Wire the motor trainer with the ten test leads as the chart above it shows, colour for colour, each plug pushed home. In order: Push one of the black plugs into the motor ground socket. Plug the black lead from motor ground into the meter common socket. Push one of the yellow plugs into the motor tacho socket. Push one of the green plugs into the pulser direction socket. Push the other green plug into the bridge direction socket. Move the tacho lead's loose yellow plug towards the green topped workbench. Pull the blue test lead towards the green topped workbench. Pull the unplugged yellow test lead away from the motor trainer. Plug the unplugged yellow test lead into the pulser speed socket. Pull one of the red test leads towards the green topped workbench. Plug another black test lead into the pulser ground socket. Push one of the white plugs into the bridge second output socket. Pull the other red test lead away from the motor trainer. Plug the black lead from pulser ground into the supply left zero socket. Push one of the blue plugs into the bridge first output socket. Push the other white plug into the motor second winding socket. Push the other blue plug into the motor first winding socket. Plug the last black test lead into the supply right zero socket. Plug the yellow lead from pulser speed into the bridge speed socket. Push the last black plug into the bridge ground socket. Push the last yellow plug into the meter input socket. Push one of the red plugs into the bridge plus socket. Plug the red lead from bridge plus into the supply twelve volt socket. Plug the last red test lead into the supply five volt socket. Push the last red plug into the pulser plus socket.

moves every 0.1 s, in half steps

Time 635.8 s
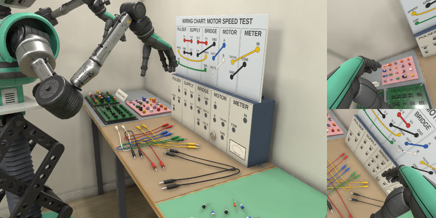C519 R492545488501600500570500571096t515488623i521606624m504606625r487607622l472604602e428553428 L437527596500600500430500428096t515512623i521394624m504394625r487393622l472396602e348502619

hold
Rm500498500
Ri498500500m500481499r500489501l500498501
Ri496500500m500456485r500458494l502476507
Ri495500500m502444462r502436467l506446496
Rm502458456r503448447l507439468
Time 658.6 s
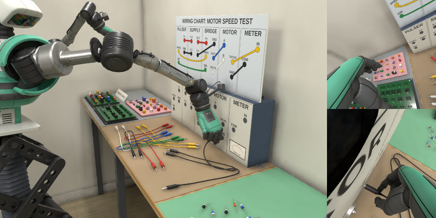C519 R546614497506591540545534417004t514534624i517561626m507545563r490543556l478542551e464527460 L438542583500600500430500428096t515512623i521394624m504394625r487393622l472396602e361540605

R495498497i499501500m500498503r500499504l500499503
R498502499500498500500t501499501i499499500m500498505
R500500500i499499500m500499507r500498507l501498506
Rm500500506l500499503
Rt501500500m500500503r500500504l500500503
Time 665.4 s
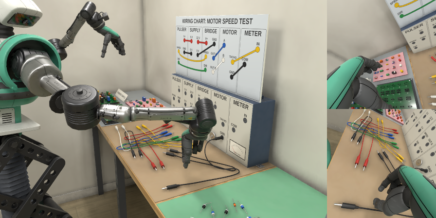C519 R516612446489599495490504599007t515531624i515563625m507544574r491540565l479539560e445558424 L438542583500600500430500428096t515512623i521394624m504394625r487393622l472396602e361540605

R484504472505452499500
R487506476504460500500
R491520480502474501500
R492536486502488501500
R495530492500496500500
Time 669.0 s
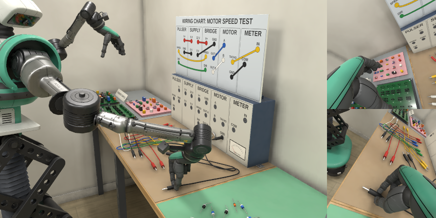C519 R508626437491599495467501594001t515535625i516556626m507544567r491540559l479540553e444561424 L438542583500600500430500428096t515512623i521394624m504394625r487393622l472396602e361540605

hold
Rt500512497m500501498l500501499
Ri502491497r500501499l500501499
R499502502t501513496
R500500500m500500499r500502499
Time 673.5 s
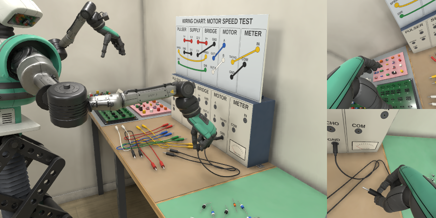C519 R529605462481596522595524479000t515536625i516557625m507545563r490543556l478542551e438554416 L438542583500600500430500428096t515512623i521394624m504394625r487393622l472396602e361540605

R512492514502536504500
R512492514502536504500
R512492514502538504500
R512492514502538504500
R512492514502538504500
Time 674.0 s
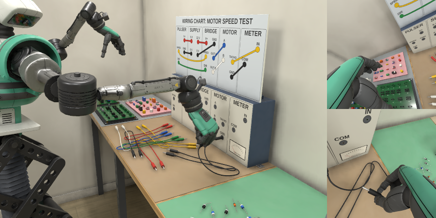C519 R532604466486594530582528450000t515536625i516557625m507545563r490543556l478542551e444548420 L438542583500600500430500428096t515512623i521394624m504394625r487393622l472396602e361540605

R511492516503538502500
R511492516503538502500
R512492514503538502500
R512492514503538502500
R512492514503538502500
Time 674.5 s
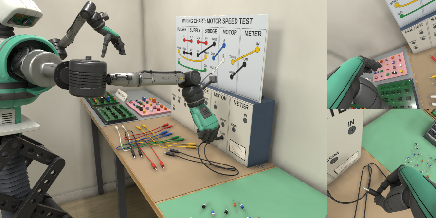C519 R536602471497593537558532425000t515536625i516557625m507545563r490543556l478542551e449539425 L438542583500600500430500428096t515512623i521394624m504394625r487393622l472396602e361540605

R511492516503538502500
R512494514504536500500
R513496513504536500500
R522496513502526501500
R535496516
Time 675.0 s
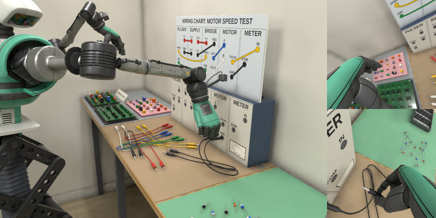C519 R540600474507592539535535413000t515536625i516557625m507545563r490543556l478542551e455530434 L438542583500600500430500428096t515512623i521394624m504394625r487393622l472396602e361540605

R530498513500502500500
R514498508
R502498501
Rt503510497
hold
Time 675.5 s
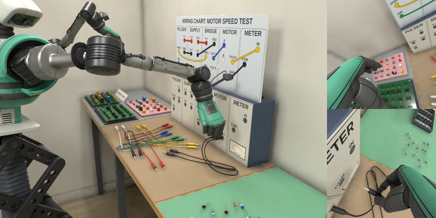C519 R544600476507592539535535413000t515536625i516557625m507545563r490543556l478542551e458527439 L438542583500600500430500428096t515512623i521394624m504394625r487393622l472396602e361540605

R509498505
R521498512
R528496519498498499500
R530496520
R529496517501498498500
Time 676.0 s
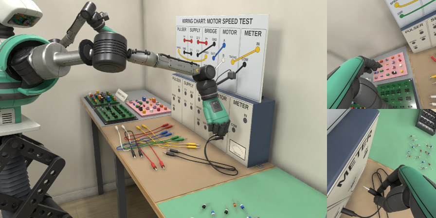C519 R549600480507592539536534413000t516536625i516557625m507545563r490543556l478542551e461526447 L438542583500600500430500428096t515512623i521394624m504394625r487393622l472396602e361540605

R527498514
R522498511
R515498509
R509498505
hold
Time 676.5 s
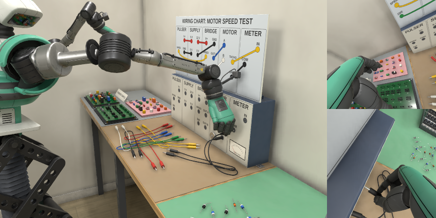C519 R553600482507592539536535413000t516536625i516557625m507545563r490543556l478542551e463527454 L438542583500600500430500428096t515512623i521394624m504394625r487393622l472396602e361540605

R502498501
hold
hold
R497498501
R492498498
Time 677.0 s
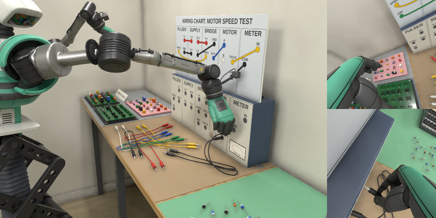C519 R553599482507592540536535414000t516536625i516557625m507545563r490543556l478542551e463527454 L438542583500600500430500428096t515512623i521394624m504394625r487393622l472396602e361540605

R486498492
R477500488t500511497
R475500487
R477500491
R485500494
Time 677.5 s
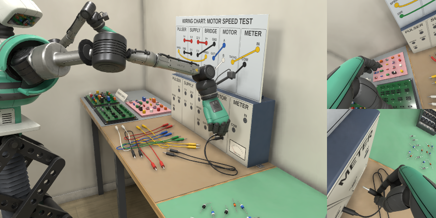C519 R548600480507591540536535413000t515536625i516557625m507545563r490543556l478542551e461526447 L438542583500600500430500428096t515512623i521394624m504394625r487393622l472396602e361540605

hold
hold
R511498504
R520498510500498500500
R523498512
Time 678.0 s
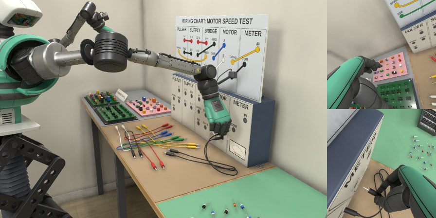C519 R550600481507592540537535414000t515536625i516557625m507545563r490543556l478542551e461526448 L438542583500600500430500428096t515512623i521394624m504394625r487393622l472396602e361540605

R520500510
R518498509
R512498507
R508498502
hold
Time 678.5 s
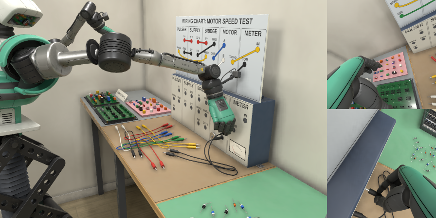C519 R554600483507592540537535414000t515536625i516557625m507545563r490543556l478542551e463527454 L438542583500600500430500428096t515512623i521394624m504394625r487393622l472396602e361540605

hold
hold
R500498500
R502498501501500498500
R503500502501498494500
R502502501503498490500
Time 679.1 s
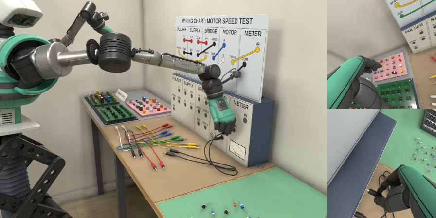C519 R554600483508591540538534414000t515536625i516557625m507545563r490543556l478542551e463527454 L438542583500600500430500428096t515512623i521394624m504394625r487393622l472396602e361540605

R499506502504500489500
R498508503504500489500
R500506504502500492500
hold
R501500503501500498500
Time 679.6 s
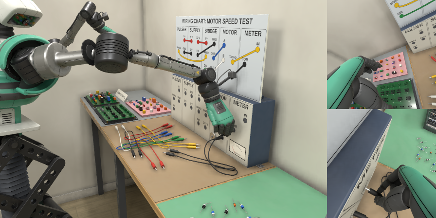C519 R554601483515589542541534415000t514536625i516557625m507545563r490543556l478542551e462526450 L438542583500600500430500428096t515512623i521394624m504394625r487393622l472396602e361540605

Rt503510497
hold
hold
Rt503507498i501492498l501500501
R501500503t502506498i500494498m500499502r500499501
R502502504t502505498i501495498m500499503r500499503l501499502
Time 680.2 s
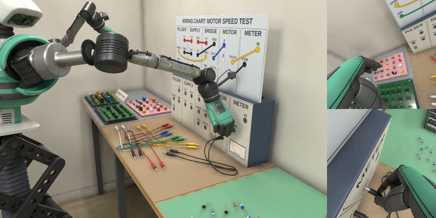C519 R554601483515589543541534415000t515536625i516558626m507545563r490543556l478542551e461526449 L438542583500600500430500428096t515512623i521394624m504394625r487393622l472396602e361540605

R505502503i501495499m500499504r500499503l501499503
R507500504t502504499i501496499m500500504r500499503
R507500504t502504499r500499503l500499503
Rm500500503
Ri500496499r500499502
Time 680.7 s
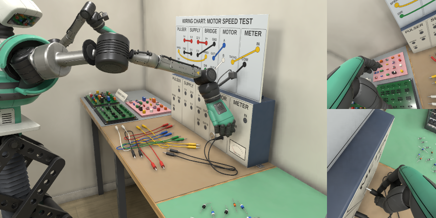C519 R555601484515589543541534415001t514535625i516558626m507544569r490541561l478540555e462527451 L437542583500600500430500428096t515512623i521394624m504394625r487393622l472396602e361540605

R502500504l501500501
Rt501504499m499500501r500500501l501500501
Rt502505499i501493498m499500501r500500501
R502498501498500503500t503514496i503485494
R503494499498502508500t504523491i505476489m500500498r500501498l500500499
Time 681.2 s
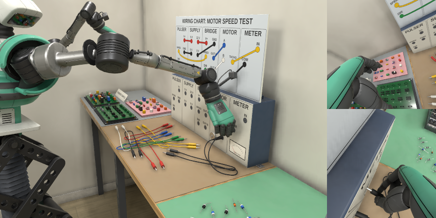C519 R555601484514589542541534415000t514536625i516558626m506544571r490541563l479540557e462527451 L438542583500600500430500428096t515512623i521394624m504394625r487393622l472396602e361540605

R503490499497504510500t505529488i506471486m500500497r500500497l500500498
R504490500497504510500t505529487r500500497
R506490501496504507500m500500497r500500497l501501498
R506492501497502505500m500500497l501501498
R509494505r500501497l500501498
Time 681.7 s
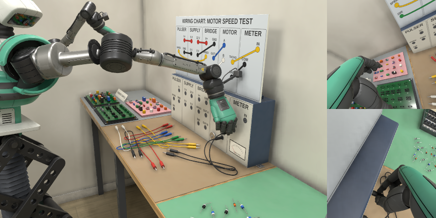C519 R556599484509591539536534413000t513537624i516557625m506544567r490541559l479540554e464527457 L438542583500600500430500428096t515512623i521394624m504394625r487393622l472396602e361540605

R510496506m500500497l500500498
R510498506
R510498506m500501498r499501499l500501499
R506502506
hold
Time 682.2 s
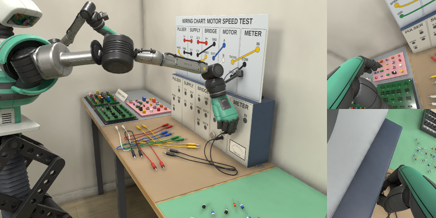C519 R557599484509592539535534413000t512537624i516557626m506545564r490542557l478541551e464528460 L437542583500600500430500428096t515512623i521394624m504394625r487393622l472396602e361540605

R504502505
hold
Rt508528488m500500499r500501499
hold
Rt506521492i504478490
R504504505t502507498i501492498m500500501r500499500
R501504503t500499500i500501500m500500501
R496504500501494498500t500499500i499501500
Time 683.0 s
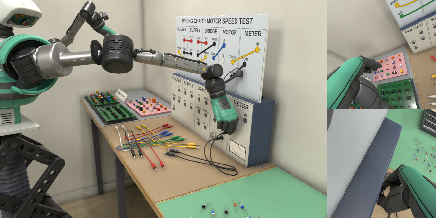C519 R557599484509592539536534413001t512536624i516558626m506545563r490542556l478542551e464528460 L437542583500600500430500428096t515512623i521394624m504394625r487393622l472396602e361540605

R488504497501488498500t501499500i500501500
R481504493501486498500t500498500i500502500
R479502492501486498500t500498499i500502499
R482500491501488498500t500498499
R487498495501490498500t500499500
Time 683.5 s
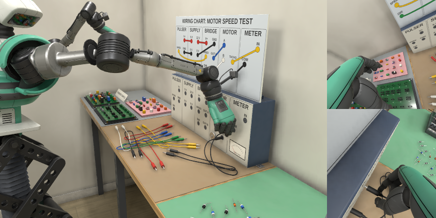C519 R554600483507591541545534417004t513534624i516561625m506545564r490542556l478542551e462526451 L438542583500600500430500428096t515512623i521394624m504394625r487393622l472396602e361540605

Rt500499500m500500502r500499502l500499501
Rt501500500m500498504r500497503l501498503
R500500500t502500500m500497505r500499506l501497504
Ri500499500m500499506l501499505
Rt502502500m500500507r500500507l500500506
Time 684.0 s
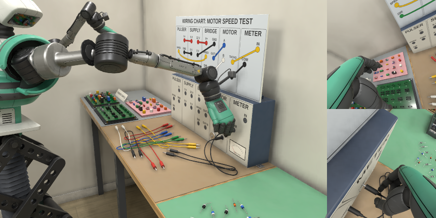C519 R553600482506591541547534419004t514533624i516562625m506543569r490540561l479539556e461526449 L438542583500600500430500428096t515512623i521394624m504394625r487393622l472396602e361540605

Rt501504500i500496500l500500504
R499502502r500500503
Rt500503500i500496500
Rt500503500i501496500
Rt500503500i501496500
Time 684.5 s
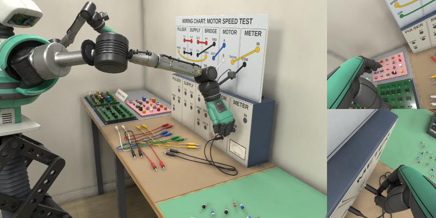C519 R552600483506591541547534419000t515537624i516557625m506543574r490540566l478539560e461526449 L438542583500600500430500428096t515512623i521394624m504394625r487393622l472396602e361540605

Rt500503500i500498500
Rt500504499i500495498
Rt501513495i502486494m500500498r500500497l501501498
Rt502521491i504478490m500500497
Rt503524489i505476488m500500497r500500497l501500497
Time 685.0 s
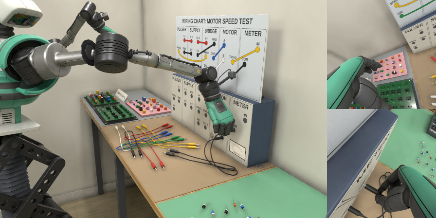C519 R552600482506591541547534419000t515542623i517552624m506543572r490540564l479540558e461526449 L438542583500600500430500428096t515512623i521394624m504394625r487393622l472396602e361540605

R500498500i505476489m500500497r500500497l500500498
R502496501t503521490i504479489m500500497r500500497l500500498
R506494501t503521490i505478489m500500497r500500497l500500498
R510492503m500500497r500500497l501501498
R512490507m500500497l500501498
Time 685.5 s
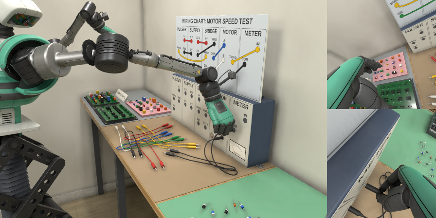C519 R553601483505591541547534418000t514543622i517550624m506543567r490540560l479540554e462527450 L437542583500600500430500428096t515512623i521394624m504394625r487393622l472396602e361540605

R517490510m500500497r500501497l500501498
R519488511
R521486515m500501497l500501498
R523486516
R523486516t505521490r500501499
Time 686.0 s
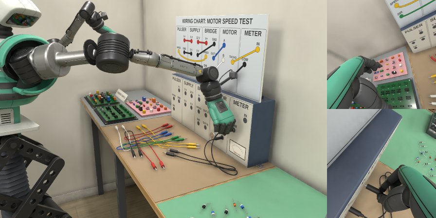C519 R553601483505592540546534418000t512543622i517551624m506544563r490541557l478542552e463527453 L437542582501600500430501428096t515512623i521394624m504394625r487393622l472396602e361540605

R523486516
hold
Rm500501499r499502499
hold
Ri505478488
R516486512t505514494i503485492m500500502r500499502l501499501
R510488506t504499500i500500499m500498507r500499504l501498505
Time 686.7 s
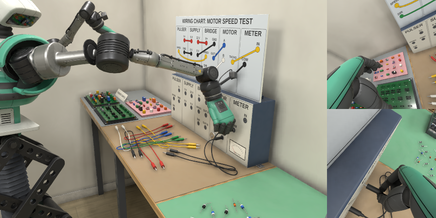C519 R553601483505592540546534418000t512544622i517551624m506545563r490543556l478542551e463527453 L437542582501600500430501428096t515512623i521394624m504394625r487393622l472396602e361540605

R507490504t503488502i499510501m500497508r500498508l500499505
R503490502t503487502i499511501m500499508r500499505l500499504
R495488497t502487502i499509500m500500505
R487488490t500495501i499505500r500500502l500500502
R485480486i500502500m500500502
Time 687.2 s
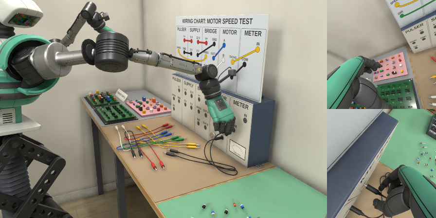C519 R552598483506591541547534419010t515529624i515565625m507543573r490541564l478540557e461526449 L438542583500600500431500428096t515512623i521394624m504394625r487393622l472396602e361540605

R487474483t500501500i500499500r500500502
R485478486i500498500r500500502l501500501
R488486493t500501500
R492492498r500499501
Rl500499501
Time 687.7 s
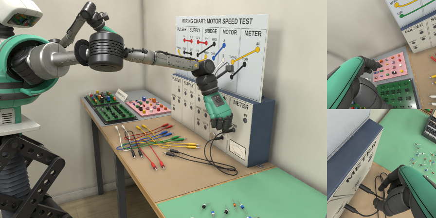C519 R550594480506591541547533418008t515530624i515563625m507543574r490540566l479540559e459525443 L438542583500600500430500428096t515512623i521394624m504394625r487393622l472396602e361540605

hold
hold
R512510503t500502500i500498500
R522520506t501511497i502490497m500500498r500501498l501500499
R517526510t500503499i500498499m499500500r500501500l501500500
R506526510t500510497i501491497m500500498r500500498l501500498
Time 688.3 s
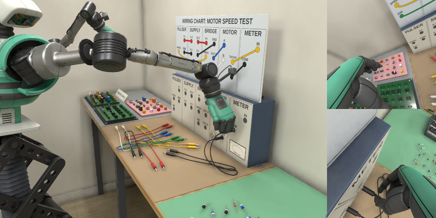C519 R552598481506591541547534419000t516537623i517557623m506543573r490541565l479539559e461526448 L438542583500600500430500428096t515512623i521394624m504394625r487393622l472396602e361540605

R499518506t499495502i499504502m500500501r500500501l500500501
Rt500501500i500499500m500501500r500499500l500501500
Rt500502500i500499500m500500498r500500498l500501499
Rt500497501i500503501m500500501r500500501l500500501
Rt500497501i500502502l500499501
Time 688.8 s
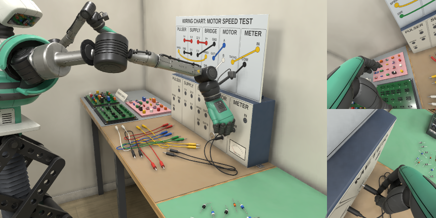C519 R552600482506591541547534419000t515537624i516557624m506544572r490540564l479540558e461526449 L438542583500600500430500428096t515512623i521394624m504394625r487393622l472396602e361540605

Rt501506498i501496499m500500501r500500501l500499500
Rt502520493i503482493m500500497r500500497l501500497
Rt500501500i500499500m499500500r500501500l501500500
Rt500503499i500496499m500500501
R499500502t501513495i502486494m500500499r500501499l500500499
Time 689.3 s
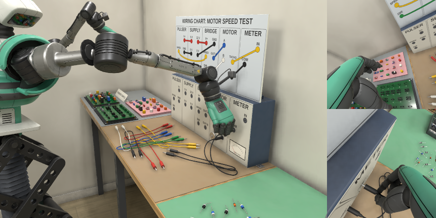C519 R552600482506591541547534419000t515538623i516557625m506543573r490541565l479539559e461526449 L438542583500600500430500428096t515512623i521394624m504394625r487393622l472396602e361540605

Rt502524489i504476488m500500497r500500497
Rt503524489i505476488l501500497
Rm500500497r500500497l501501497
R500498500m500500497r500500497
R502498501m500500497l500500498
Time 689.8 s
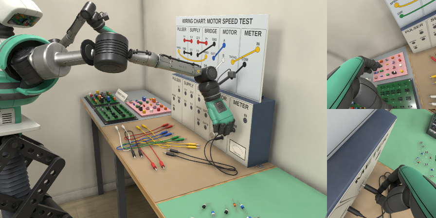C519 R552600482506591541547534419000t516540623i516555624m506544569r490541561l479540555e461526449 L438542583500600500430500428096t515512623i521394624m504394625r487393622l472396602e361540605

R505496503m500500497r500500497l500500498
R509496505
R511496509m500500497r500501497l500501498
R514496511
R515494514m500500497
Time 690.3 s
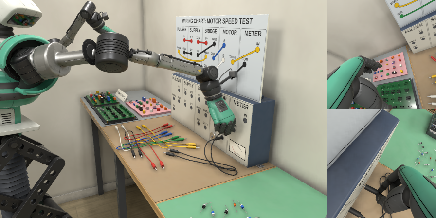C519 R553600482506591541547534418000t514540622i516556624m506544566r490541558l479540552e462527451 L437542583500600500430500428096t515512623i521394624m504394625r487393622l472396602e361540605

R517492515m500501498r499501499l500501499
R517492515
R516494516
R515494514i505475488m500500499r500501499
R512494512
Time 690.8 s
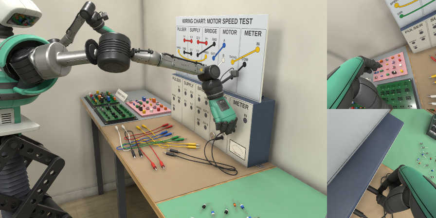C519 R555599484505591540546533418000t513540622i516556625m506545563r490542557l478541551e463527454 L437542583501600500430500428096t515512623i521394624m504394625r487393622l472396602e361540605

hold
hold
R506494506t505522490
R500496500t504515494i503482492m500500502r500499502l500500501
R495498497t503501500i501495498m500499507r500499504l500499503
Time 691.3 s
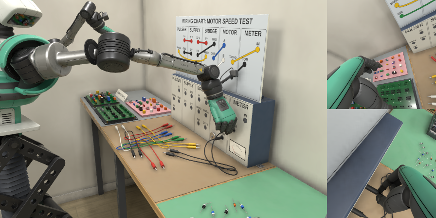C519 R554599484506591541547534418000t514540622i516557625m506545564r490542557l478541552e463527453 L438542583500600500431500428096t515512623i521394624m504394625r487393622l472396602e361540605

R493496496t502491502i500505501m500500507r500499506l500499505
R490494494t501490502i499506501m500499509r500499505l500499504
R487488490t500490502i499507501r500500502
R485480486t500496500i499503500r500500502l500500502
R482474483r500500502
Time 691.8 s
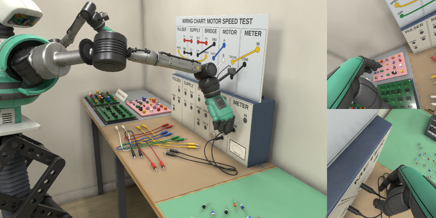C519 R552596481506591541547533419008t515530624i515563626m506543574r490541563l478540557e461525447 L438542583500600500430500428096t515512623i521394624m504394625r487393622l472396602e361540605

R466470482
R448470490500502500500r500500502l501500501
R436478518497508498500e478498454
R435488547489518498500r500499501e492482493
R436494569485526498500r500499501l500499501
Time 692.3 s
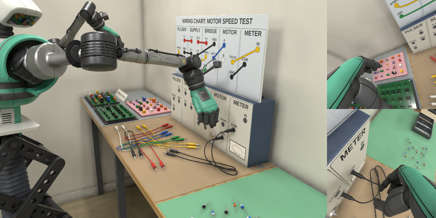C519 R538591484511592536540529413008t515531624i515563625m506543574r490541565l479540558e456524436 L438542583500600500430500428096t515512623i521394624m504394625r487393622l472396602e361540605

R436498576482532499500
R438498577480534498500
R439500575479536499500l501500501
R441510572480536502500
R447524566482536503500
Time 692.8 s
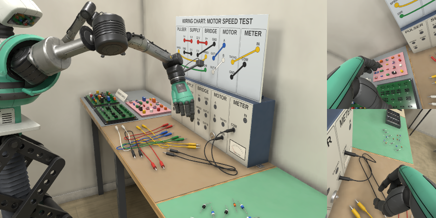C519 R523592502520597515512513402008t515531624i515563625m506543574r490540566l479539560e460514455 L438542583500600500430500428096t515512623i521394624m504394625r487393622l472396602e361540605

R461550549482534503500
R478572529482534503500
R490584513485528502500
R498582503489520503500
R500574500
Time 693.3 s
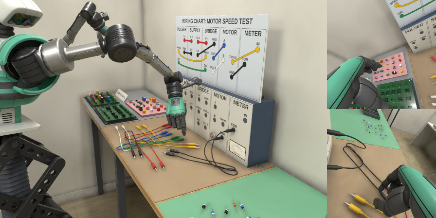C519 R518609508520598498489501401008t515531624i515563625m506543574r490540566l479539560e464522478 L438542583500600500430500428096t515512623i521394624m504394625r487393622l472396602e361540605

R501562498
R499536497
R500512500
hold
hold
hold
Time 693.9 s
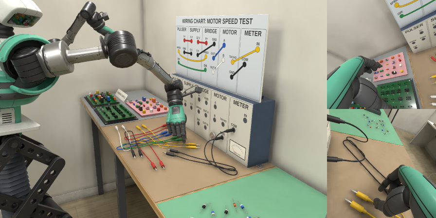C519 R519618508520598498488500401008t515531624i515563625m506543574r490540566l479539560e464527481 L438542583500600500430500428096t515512623i521394624m504394625r487393622l472396602e361540605

R514510499e496500526
R528518500500496500500e490496552
R524512503e490496540
R510502503501498498500e497498517
hold
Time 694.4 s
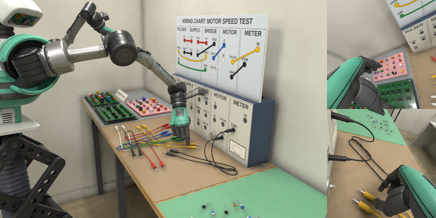C519 R523621508520598498490501401008t515531624i515563625m506543574r490540566l479539560e463527488 L438542583500600500430500428096t515512623i521394624m504394625r487393622l472396602e361540605

hold
hold
hold
R498500499
hold
R499500497
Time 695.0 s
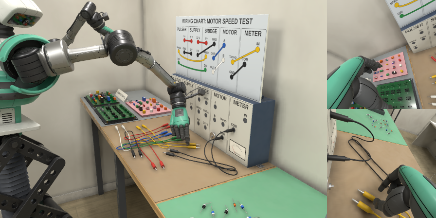C519 R522621508520598499490501401008t515531624i515563625m506543574r490540566l479539560e463526488 L438542583500600500430500428096t515512623i521394624m504394625r487393622l472396602e361540605

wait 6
R499500502
hold
hold
hold
R498500499
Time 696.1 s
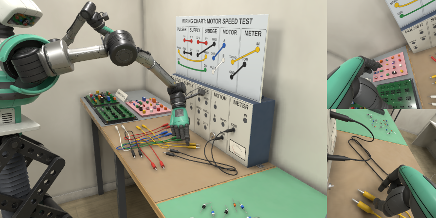C519 R522621508520598499490501401008t515531624i515563625m506543574r490540566l479539560e463527488 L438542583500600500430500428096t515512623i521394624m504394625r487393622l472396602e361540605

R498502499
hold
hold
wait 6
R498502499
hold
